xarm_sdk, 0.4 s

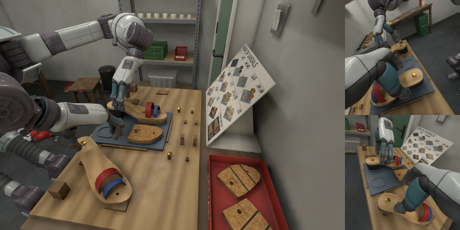R 660 -101 114, -16 18 -97, 70 71 2, 82, tips 22 7 154, 30 110 155, 5 109 155. L 641 128 107, -17 -3 -99, -6 100 -2, 78, tips 21 -9 153, 30 -107 154, 6 -107 155. Base. Camera 949 -414 463, -15 79 -59, 98 19 0
right.set_servo_cartesian([660.0, -101.4, 114.1, 178.8, -13.8, 135.7])
right.set_gripper_position(588)
right.move_thumb(21.6, 6.9, 153.6)
right.move_index(29.8, 109.9, 154.9)
right.move_middle(5.5, 109.4, 154.6)
left.set_servo_cartesian([641.1, 128.1, 107.4, -178.6, -9.7, -176.6])
left.set_gripper_position(555)
left.move_thumb(21.2, -9.2, 152.9)
left.move_index(30.2, -107.3, 154.5)
left.move_middle(5.5, -107.2, 154.8)
base.move(0.0, 0.0, 0.0)

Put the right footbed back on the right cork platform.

right.set_servo_cartesian([644.3, -122.8, 105.5, 177.6, -17.0, 148.2])
right.set_gripper_position(591)
right.move_thumb(21.7, 6.6, 153.6)
right.move_index(29.7, 110.1, 154.9)
right.move_middle(5.5, 109.5, 155.0)
left.set_servo_cartesian([660.7, 128.7, 130.6, -179.9, -7.8, -154.5])
left.move_thumb(21.3, -8.3, 153.2)
left.move_index(30.3, -107.0, 154.5)
left.move_middle(5.5, -106.5, 154.8)
base.move(0.1, 0.0, 0.0)
